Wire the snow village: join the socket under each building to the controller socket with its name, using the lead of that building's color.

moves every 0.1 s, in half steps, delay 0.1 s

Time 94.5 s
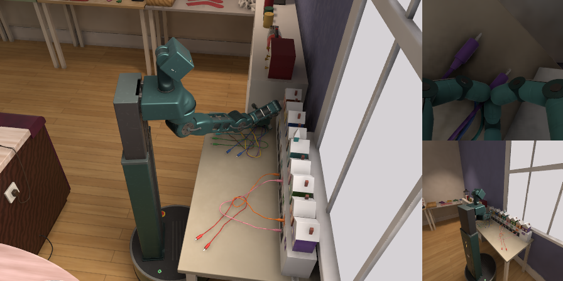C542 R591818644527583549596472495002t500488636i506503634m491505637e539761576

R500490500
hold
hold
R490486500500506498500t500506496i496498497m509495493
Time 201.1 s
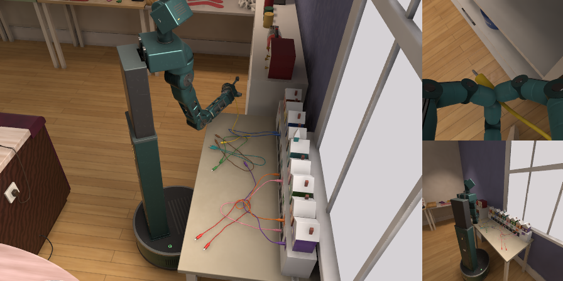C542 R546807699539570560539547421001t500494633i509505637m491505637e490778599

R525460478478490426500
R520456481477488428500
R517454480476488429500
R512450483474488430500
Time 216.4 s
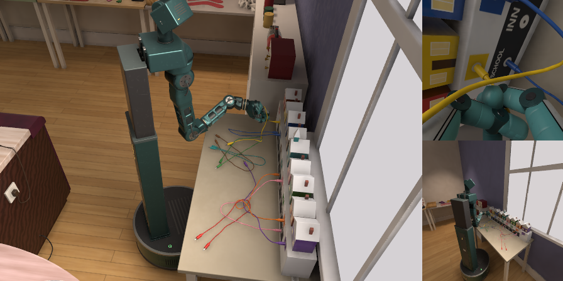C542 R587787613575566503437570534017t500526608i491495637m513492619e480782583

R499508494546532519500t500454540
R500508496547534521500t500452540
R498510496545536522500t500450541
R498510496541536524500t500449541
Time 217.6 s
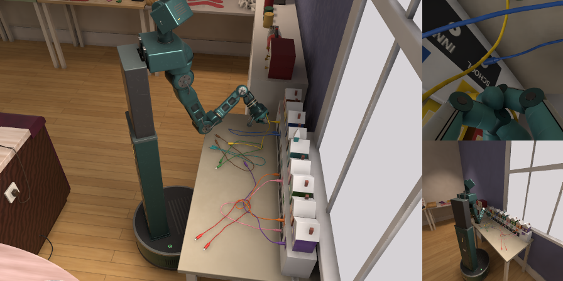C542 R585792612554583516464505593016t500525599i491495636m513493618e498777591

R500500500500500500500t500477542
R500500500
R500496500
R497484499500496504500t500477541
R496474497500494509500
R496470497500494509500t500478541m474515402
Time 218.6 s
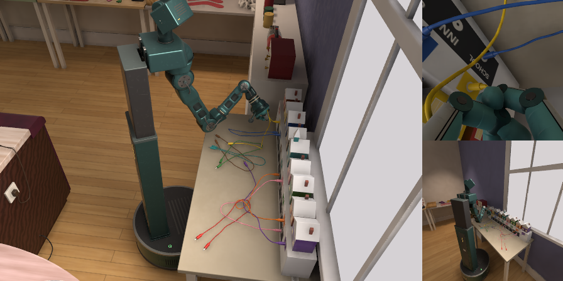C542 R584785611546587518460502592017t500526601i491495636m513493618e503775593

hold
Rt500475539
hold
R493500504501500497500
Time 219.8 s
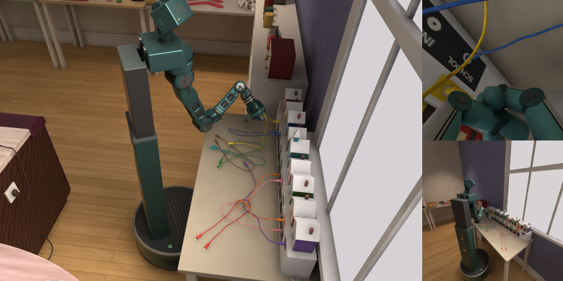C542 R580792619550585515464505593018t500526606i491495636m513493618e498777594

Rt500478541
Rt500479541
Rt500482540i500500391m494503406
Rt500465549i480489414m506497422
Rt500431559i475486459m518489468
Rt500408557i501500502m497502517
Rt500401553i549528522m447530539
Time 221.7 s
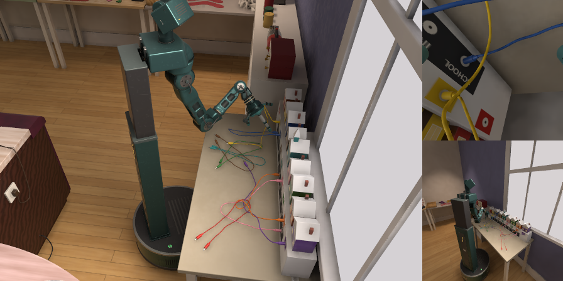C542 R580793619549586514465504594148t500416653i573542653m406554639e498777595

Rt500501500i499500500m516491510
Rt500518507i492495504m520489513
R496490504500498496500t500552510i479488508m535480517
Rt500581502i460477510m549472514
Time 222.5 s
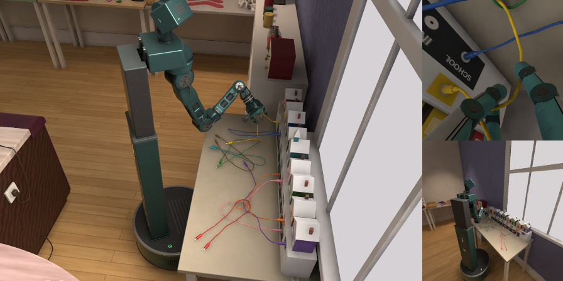C542 R580792619551585515464505593037t500525643i524514663m476514663e497777595

Rt500508493i493496499m507496499
Rm505497499
Rt500505496
hold
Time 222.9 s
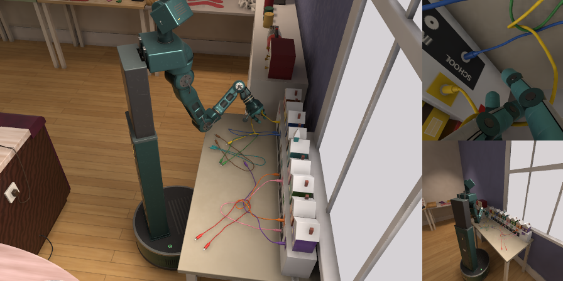C542 R580792619551585515464505593033t500534636i517510662m483510662e497777595

hold
hold
R499512498500502500500
R500524496503504501500
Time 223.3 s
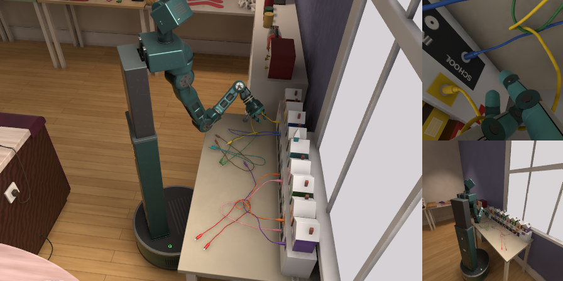C542 R580792619551585515464505593031t500536634i515509662m484509662e497777595

R502534495503504501500t500499500
R503534492503504501500t500499501
R501532493503504501500
R500522496503504501500t500499501
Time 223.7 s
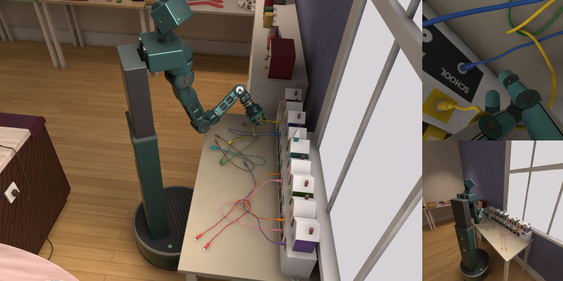C542 R580799618551585515468503595031t500535635i515509662m484509662e495778593

R499514498
hold
hold
hold
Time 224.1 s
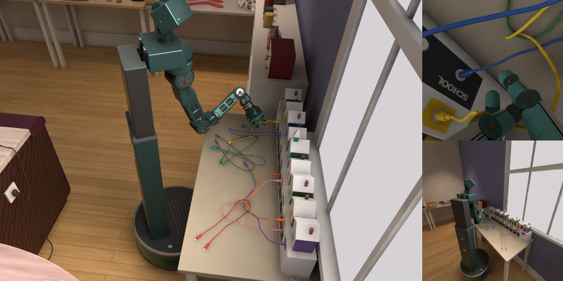C542 R580801618551585515469502595030t500535635i515509662m484509662e495778592

Rt500495505i503502501m497502501
Rt500469520i518510502m482510502
Rt500437527i535520499m462522499
Rt500410518i545526494m454527494
Rt500412500i540523491m459524490
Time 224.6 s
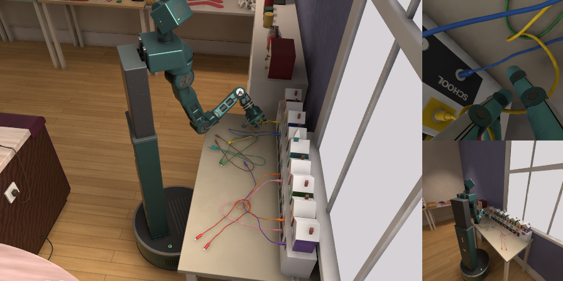C542 R580801618551585515468502595034t500506654i529517664m469518663e495778592

Rt500443491
Ri516509493m484509492
Rt500490495m490506494
hold
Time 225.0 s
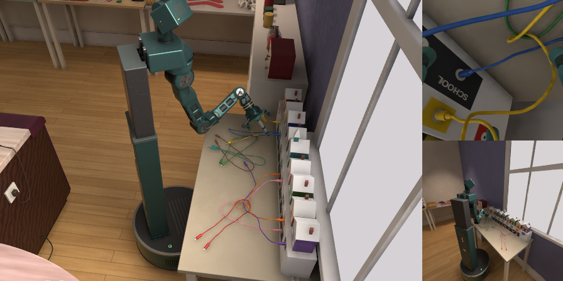C542 R580801618551585515468502595146t500420654i570540654m428542653e495778592

Rt500496499
Rt500499500
R502500504t500510500i495497500m508495502
R504502507502502499500t500513500i490494500m514492502
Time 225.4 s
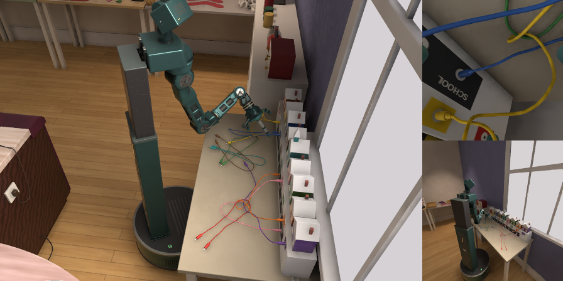C542 R580801618551585515468502595148t500416653i573542653m423544650e495778592

R503504510503504501500i490494500m514492502
R504506512503506501500t500507500i491495500m512493501
R504506512503504501500t500505500i491495500m511494501
R504506512503504501500t500505500i491495500m511494500
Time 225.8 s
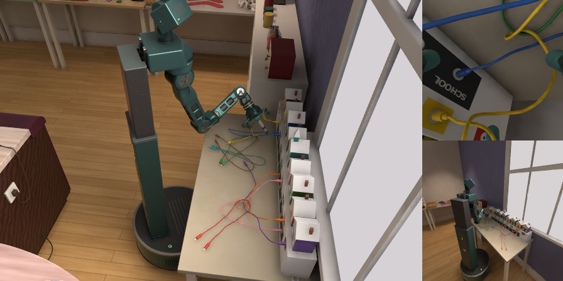C542 R580801620551585515471501596126t500429653i562536653m438536652e496778593

R504506512503504501500t500505500i491495500m510494500
R504506512503504501500t500506500i491495500m510494500
R502506513503504501500t500507500i491495500m510494500
R502506513503504501500t500508500i490494500m510494500
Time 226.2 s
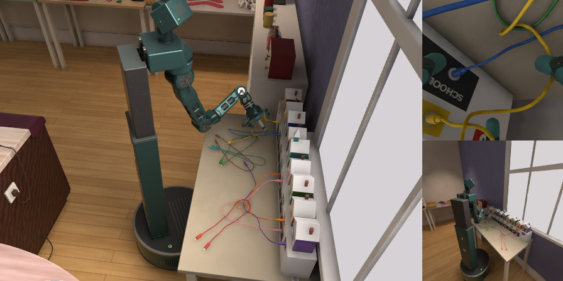C542 R581803622551585515474499596101t500437653i550529653m452528653e497777595

R504504512503504501500t500509500i490494500m510494497
R504504512503504501500t500509500i490494496m510494492
R504506512503504501500t500508500i490494490m510494488
R502506513503504501500t500509500i490494486m511494487
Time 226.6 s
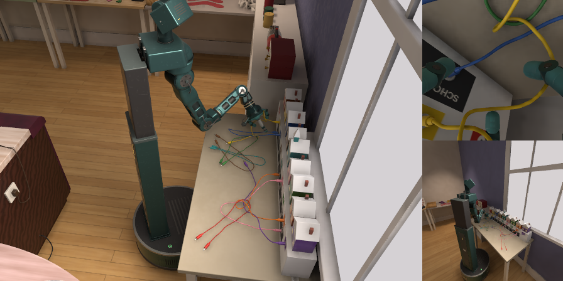C542 R582804624551585515476497597078t500446653i539523652m463521650e498776596

R504506512503504501500t500512493i490494487m509495491
R504504512503504501500t500512489i496498493m503498495
R504504512503504501500t500511486i497498497m502499498
R502506513503504501500t500512489i497499499
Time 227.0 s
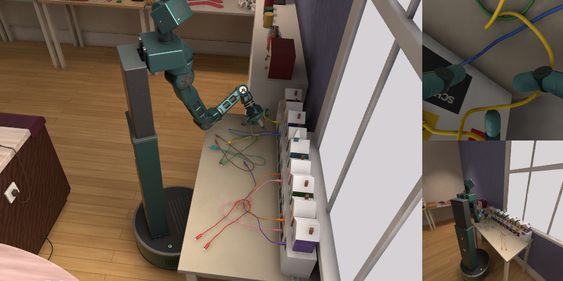C542 R582805627551585515479495598050t500460647i527516637m474515637e499776598

R502506513503504501500t500506499i497498498m503498499
R504506512503504501500t500496504i498499500m501499500
R504506512503504501500t500498500
R504506512503504501500t500502496
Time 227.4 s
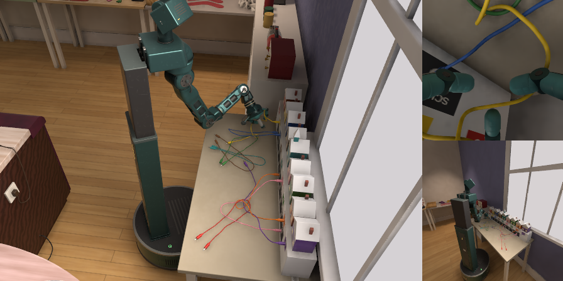C542 R583806629551585515482493598042t500468641i525514636m476514636e500775599

R502506513503504501500t500505495
R502504513503504501500t500500499i499499500m501500500
R502504513503504501500t500502498i493496497m506497498
R504504512503504501500t500502500i501500500m499500501
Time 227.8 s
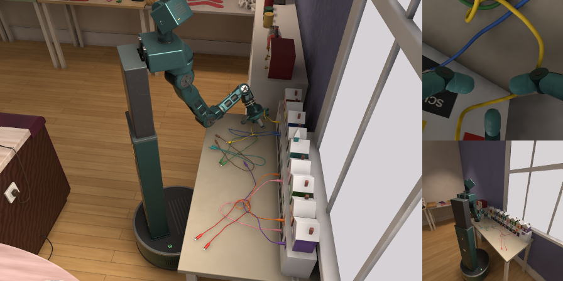C542 R583807632551585515485491598041t500470637i524514637m476514636e502774601

R504506512503504501500i502501500
R504506512m496503501
R502504513500502500500m497502501
R502502513500502500500
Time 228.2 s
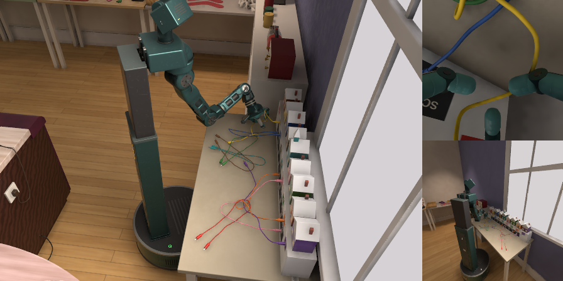C542 R584808634551585515488489599039t500472637i524514636m476514637e503773602

R502500513
R501500511
R499500512m499501500
R500498513
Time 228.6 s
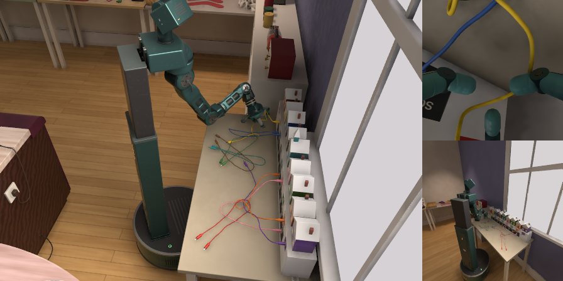C542 R585809636551585515489489599040t500472637i525514636m475514637e504772603

R501498515
R499500516
R499500516
R499498516m499501499
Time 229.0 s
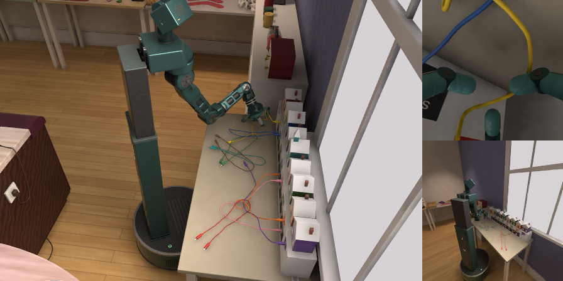C542 R585809637551585516490488599040t500472637i525514636m475514637e504771604

R500498518
R498498519
R499500512m500500501
Rm501499500
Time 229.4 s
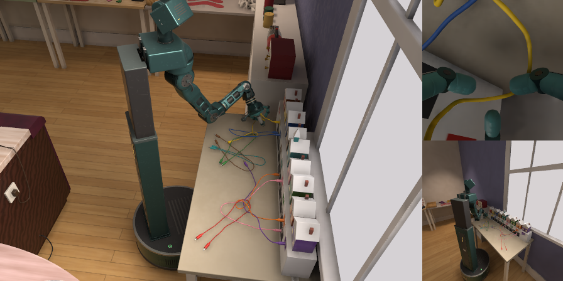C542 R585809640551585516489488599041t500472637i525514636m474515636e505771606

hold
hold
hold
hold
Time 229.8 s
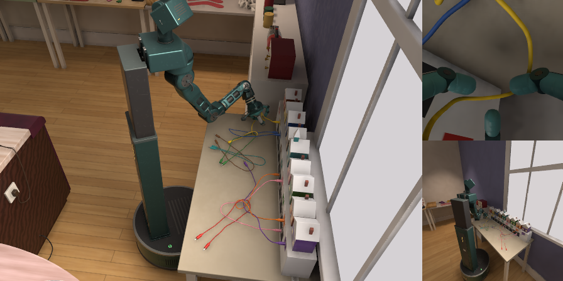C542 R585809640551585515489489599040t500472637i525514636m475514636e505770606

R495492498
R489482496
R484474495
R484470495
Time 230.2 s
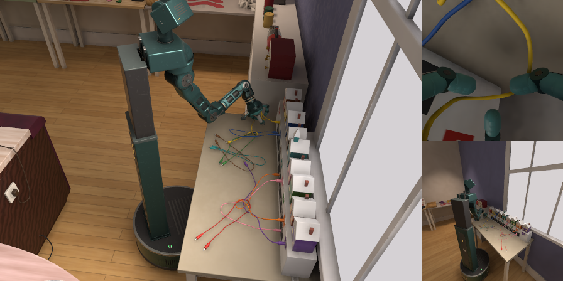C542 R584807640551585515489489599040t500472637i525514636m475514636e504771606

R482470496
R482470496
R485478497
R492486497
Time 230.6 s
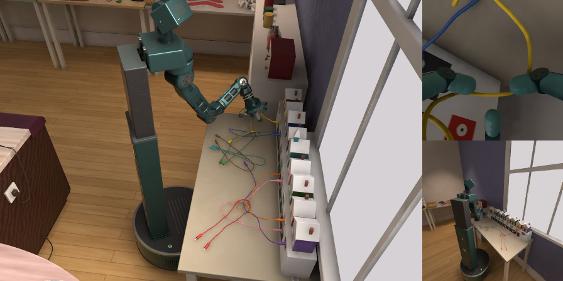C542 R580801639551585515489489599040t500472637i525514636m475514636e503772605

R497494499
hold
hold
hold
R500496500
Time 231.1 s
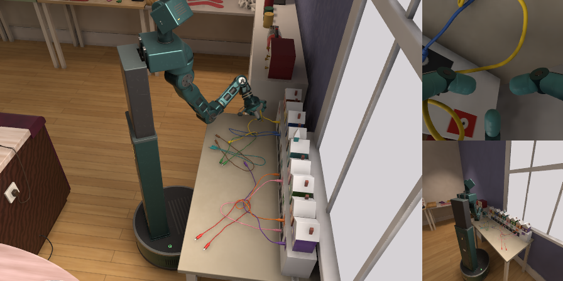C542 R579799639551585515489489599040t500472637i525514636m475514636e503772605

R500484500e500486500
R500468500e500468500
R500452500e500456500
R499446498e503454501
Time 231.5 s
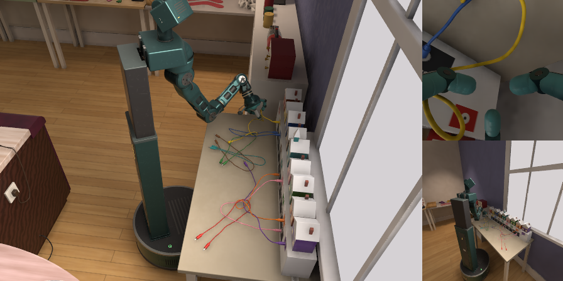C542 R579796639551585515489489599040t500472637i525514636m475514636e503769606

R500448500e503454501
R500452500e501454502
R500456500e500456500
R500460500e499458498
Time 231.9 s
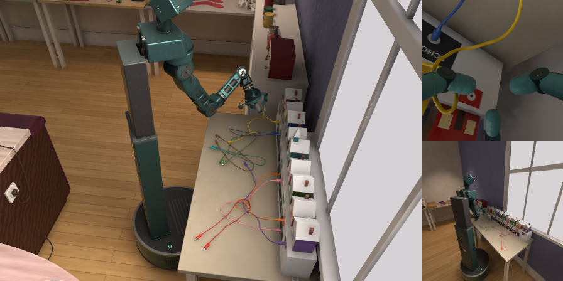C542 R579785639551585515489489599040t500472637i525514636m475514636e503759606

R500460500e500458500
R500464500e499458498
R500476500e496466497
hold
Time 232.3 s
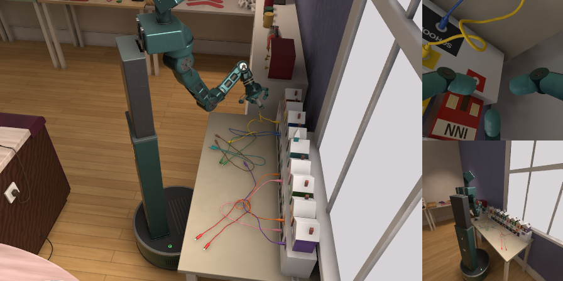C542 R579777639551585515489489599040t500472637i525514636m475514636e503751606

hold
hold
hold
hold
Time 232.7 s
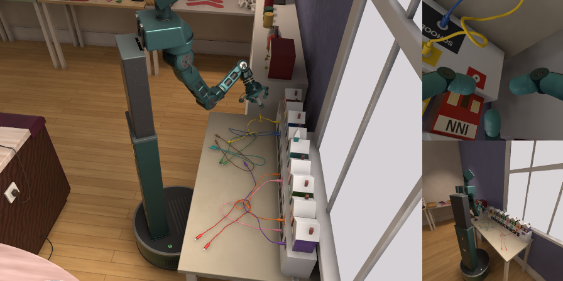C542 R579776639551585515489489599040t500472637i525514636m475514636e503749605

R461502489508492498500t500505499i496497500m504497500
R421506473515486499500i492495500m508495500
R400512443517484503500i496498500m504498500
R404518416515490508500t500503500i496498500m504498500
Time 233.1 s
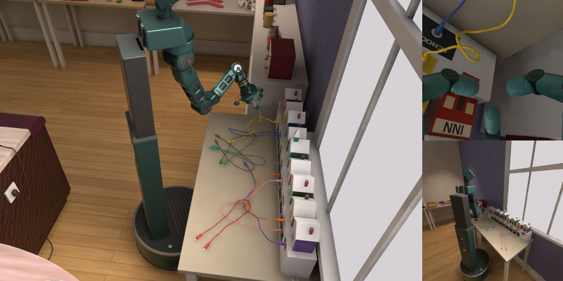C542 R569777636550583524483483597030t500476636i520512636m480512636e496753600

R422530394512498514500i497498500m503498500
R443538383507508519500t500503500
R463544378505518522500t500503500
R476548373504524525500t500501500i498499499m502499499
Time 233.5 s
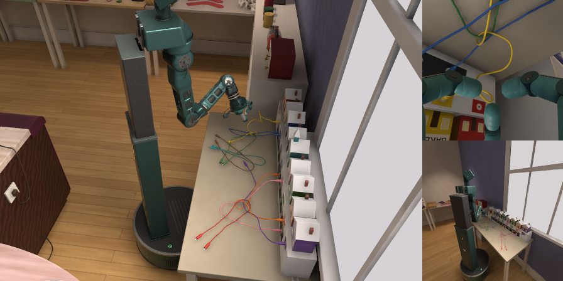C542 R554784611541586530488473596023t500479636i517510636m484510636e477759580

R489554371505530527500t500501500i499500500m500500501
R498558373506534530500t500501499i498499499m502499499
R507562376510536533500t500504498i495497497m505497497
R513566375513538534500t500501500i501500500m499500500
